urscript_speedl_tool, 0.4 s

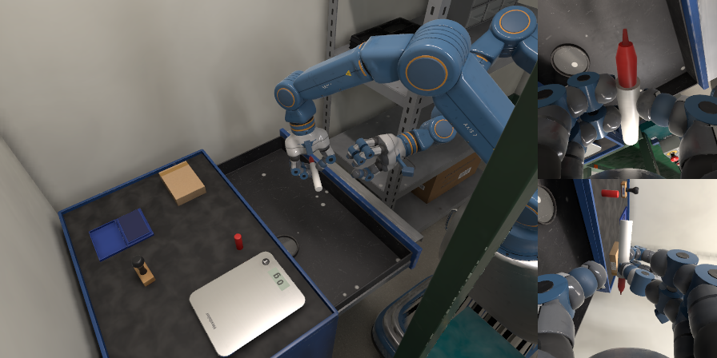R 187 654 685, -93 20 -30, -19 -98 -6, 34, tips 0 -29 116, 15 27 117, -15 27 117. L 75 672 700, 20 97 -16, 98 -19 10, 12, tips 0 18 107, 15 -16 109, -15 -16 109. Camera 902, -4 71 70, 100 6 0

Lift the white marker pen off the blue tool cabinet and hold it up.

speedl(in_tool([0.000, 0.000, 0.000, 0.00, 0.00, 0.00]), a=5) # right
rq_move(179) # right
set_thumb([0.000, 0.000, 0.000]) # right
set_index([0.000, 0.000, 0.000]) # right
set_middle([0.000, 0.000, 0.000]) # right
speedl(in_tool([0.015, 0.105, 0.003, -0.22, 0.09, -0.45]), a=5) # left
rq_move(255) # left
set_thumb([0.000, 0.000, 0.000]) # left
set_index([0.000, 0.000, 0.000]) # left
set_middle([0.000, 0.000, 0.000]) # left
